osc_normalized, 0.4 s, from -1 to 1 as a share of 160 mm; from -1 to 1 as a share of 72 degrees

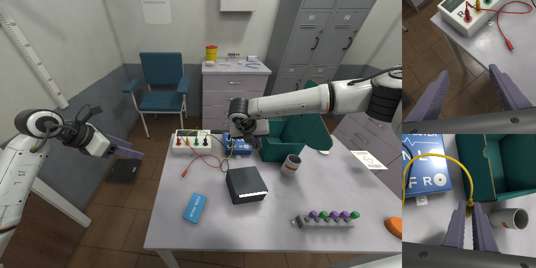R 520 -372 116, 13 -55 -83, -54 -74 40, 12. L 576 120 163, 34 -48 -81, -82 -57 0, 70. Base. Camera 152 -22 558, 74 -20 -65, -26 -96 0

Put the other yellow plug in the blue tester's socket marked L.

[0.516, -0.055, 0.002, -0.061, -0.404, 0.010, 1.00, 0.000, 0.000, 0.000, 0.000, 0.000, 0.000, -0.09, 0.000, 0.000, 0.000]
